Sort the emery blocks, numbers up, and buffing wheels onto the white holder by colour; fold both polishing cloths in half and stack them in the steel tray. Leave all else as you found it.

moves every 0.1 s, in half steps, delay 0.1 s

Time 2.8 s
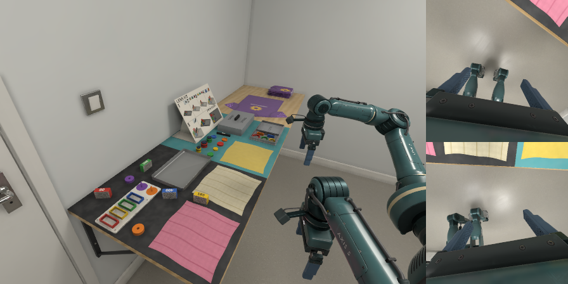C532 R596628428500600499518500598110e669588431 L563637331500600501519499598110e571593257

hold
B502499499
B507496498
B513491495
B520486492
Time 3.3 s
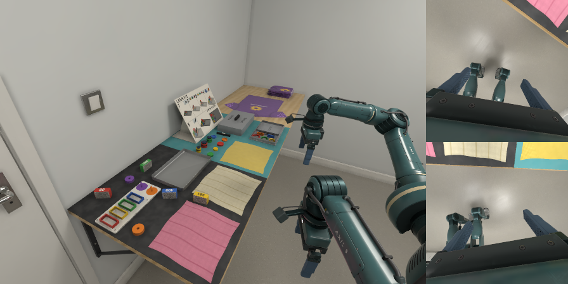C532 R595627430500600500519500598110e668588431 L562637333500600501519499598110e570593258

B527482490
B533479488
B538475486
B543471483
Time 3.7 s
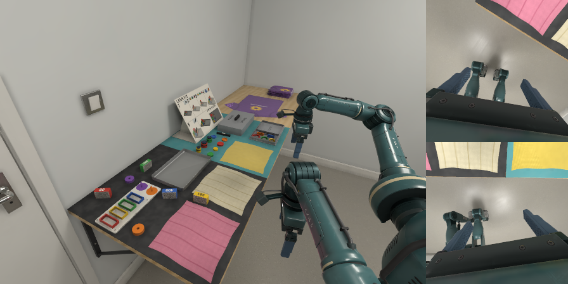C532 R588628442500600500522500598110e663588440 L553637346500600501522499597110e560593270

B548468482
B552466481
B555464479
B557462478
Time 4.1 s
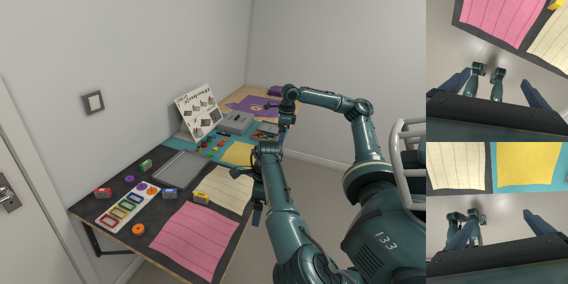C532 R578628464500600500527500596110e653588457 L537637370500600501528499596110e541593292

B558460478
B559460478
B559460477
B558461477
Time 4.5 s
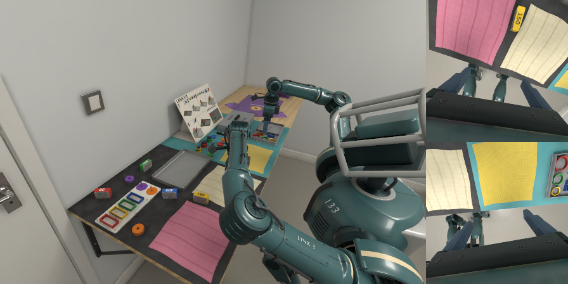C532 R568628491500600499534500594110e642588479 L521637400500600500534500594110e520593322

B557462478
B555463480
B552465481
B548468482
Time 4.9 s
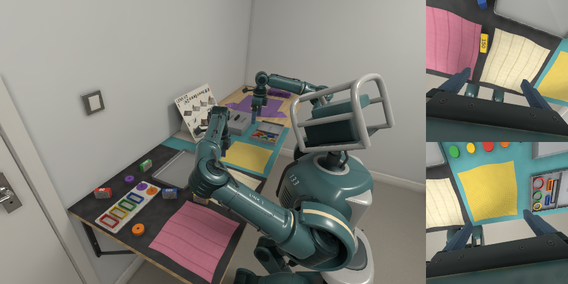C532 R560628517500600499539500592110e633588501 L507637430500600500540500592110e500593352

B543471483
B538475485
B533478487
B528482490
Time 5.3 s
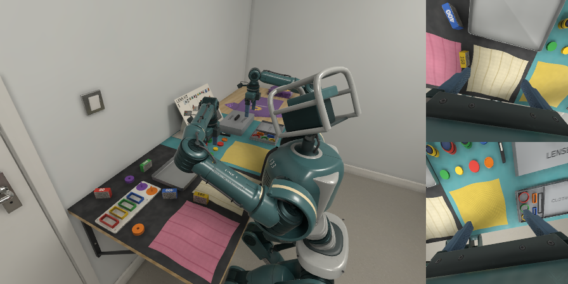C532 R555628538500600499544501590110e627588519 L498637453500600500544500590110e487593377

B522486492
B515491495
B507495497
hold
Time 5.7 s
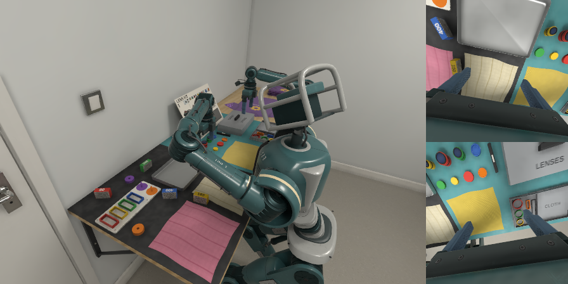C532 R552628547500600499546501589110e624588528 L494637463500600500546500589110e480593389

hold
hold
hold
hold
hold
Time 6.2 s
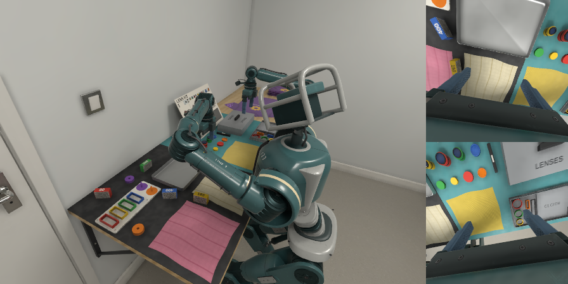C532 R553628547500600499546500589110e624588528 L494637463500600500546500589110e480593390

E508501
E530505
E563510
E597516
E622520
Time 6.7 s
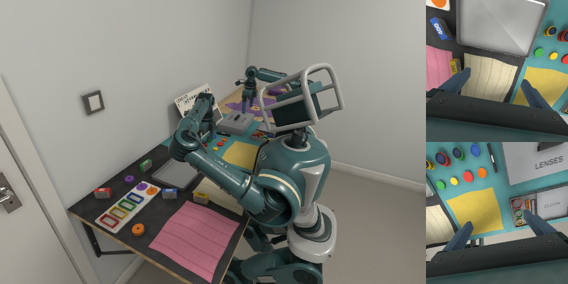C532 R553628547500600499546500589110e624588528 L494637463500600500546500589110e480593390

E632522
E625520
E603517
E569511
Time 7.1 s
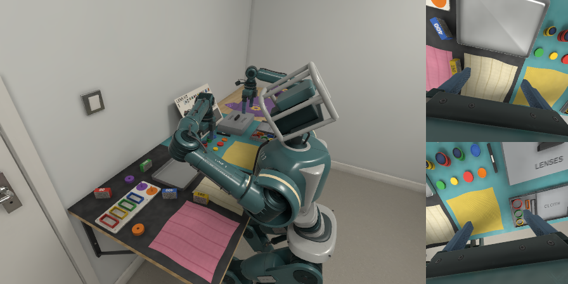C532 R553628547500600499546500589110e624588528 L494637463500600500546500589110e480593390

hold
hold
hold
hold
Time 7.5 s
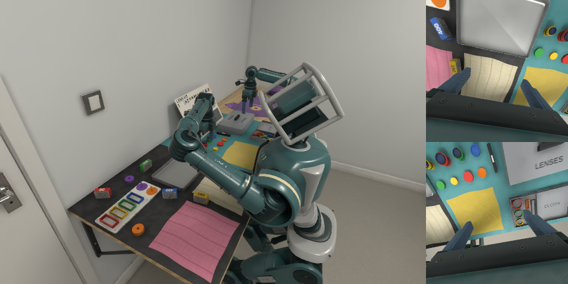C532 R553628547500600499546500589110e624588528 L494637463500600500546500589110e480593390

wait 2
L499508484500498500500
L499518464500496500500
L497530442500494500500
L496536426500494500500
